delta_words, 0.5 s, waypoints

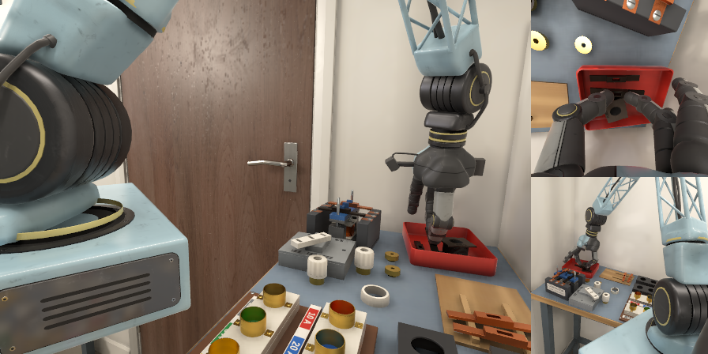R 348 203 579, 7 98 18, 34 -19 92, 17, tips 0 -22 175, 30 95 176, 0 18 177, -30 94 176. Camera 264, 0 17 99, 100 0 0

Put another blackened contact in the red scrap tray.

R left 2 down 16 tipaway 0 close 17t500510496i500500500m500483493r500500500
